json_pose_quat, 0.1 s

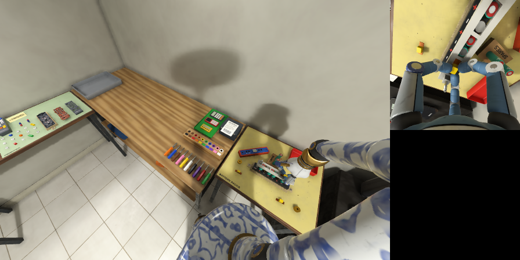R 453 -26 862, 0 0 -100, 100 -1 0, 12, tips 0 -14 132, 13 8 132, -12 7 131. Base. Camera 2 196 1505, 51 38 -77, 59 -81 0
{"arm": {"position": [0.453, -0.026, 0.862], "rotation": [0.001, 0.712, 0.702, 0.001], "gripper": 0.012, "thumb": [0.000, -0.014, 0.132], "index": [0.013, 0.008, 0.132], "middle": [-0.012, 0.007, 0.131]}, "base": [0.000, 0.000, 0.000]}

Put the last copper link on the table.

{"arm": {"position": [0.453, -0.026, 0.865], "gripper": 0.000, "thumb": [0.000, -0.010, 0.129], "index": [0.006, 0.004, 0.127], "middle": [-0.005, 0.003, 0.127]}}
